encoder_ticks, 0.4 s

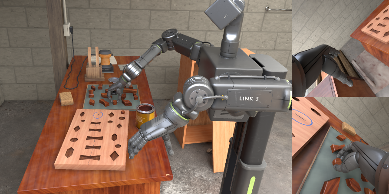R joints 98 67 -122 114 43 -53 80, 514 -310 29, 0 0 -100, 98 -19 0, 20, tips 12 22 105, 20 54 106, 6 55 106, -9 34 55, -18 33 50. L joints 46 127 -40 123 112 -50 9, 353 446 272, 0 0 -100, -100 0 0, 81, tips 13 10 103, 18 -89 104, 3 -90 105, -11 -90 102, -24 -88 86. Torso joints 790. Base. Camera 393 1040 720, -3 -90 -44, -100 1 4
3168,2805,660,3343,2537,1447,2958,20,12,22,105,20,54,106,6,55,106,-9,34,55,-18,33,50,2577,3495,1594,3452,3326,1480,2146,81,13,10,103,18,-89,104,3,-90,105,-11,-90,102,-24,-88,86,790,0,0,2048

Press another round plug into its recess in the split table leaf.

3169,2805,660,3342,2538,1447,2957,3,14,32,102,20,53,105,5,51,104,-9,34,52,-18,33,48,2577,3495,1594,3452,3326,1480,2145,81,13,10,103,18,-89,104,3,-90,105,-11,-90,102,-24,-88,86,790,0,0,2048
